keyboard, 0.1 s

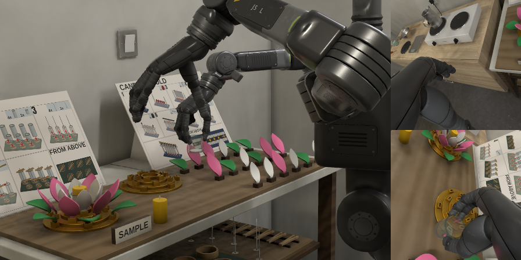R -9 362 1753, 2 100 -1, -86 1 -52, 35, tips 15 20 124, 24 70 126, 6 71 125, -10 43 56, -22 41 51. L -48 188 1134, 0 100 0, 100 0 4, 96, tips 15 12 123, 21 -106 124, 4 -106 125, -13 -107 122, -28 -104 102. Base. Camera 504, 0 19 98, 100 3 0

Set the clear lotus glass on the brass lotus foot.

R> a22 s2 e3 x15
